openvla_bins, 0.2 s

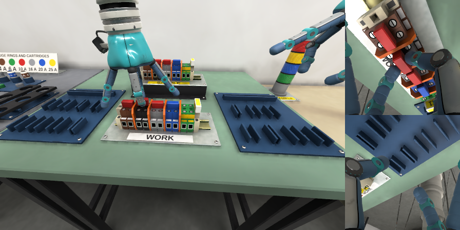R 266 -79 229, -24 78 58, -8 58 -81, 46, tips 0 -30 123, 92 0 112, 0 30 123, -96 0 109. L -70 -38 285, 8 79 60, -21 -58 79, 13, tips 0 13 121, 81 0 120, 0 -13 122, -80 0 121. Base. Head 7 36. Camera 210, 0 -81 -59

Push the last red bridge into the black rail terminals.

128 128 128 128 128 128 93 128 128 128 128 128 128 128 128 128 128 128 128 111 116 120 128 128 128 36 128 129 129 132 128 126 128 127 129 126 128 126 128 128 128 128 128
